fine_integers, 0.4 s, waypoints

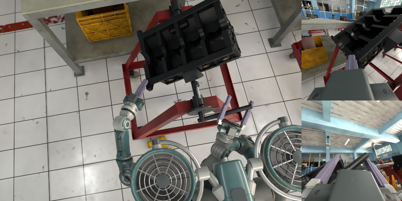R 367 -91 805, 71 -40 58, -36 -91 -20, 80. L 560 259 689, 81 -54 -25, -52 -84 13, 0. Camera 160 241 1690, 30 1 -96, -16 -98 -6
36743,-9124,80517,12372,-4956,25728,8000,56036,25903,68886,21365,-4901,15873,0

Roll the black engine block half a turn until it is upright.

36551,-7611,82896,10780,-1838,25025,8000,56147,24500,64977,21932,-5289,15016,0
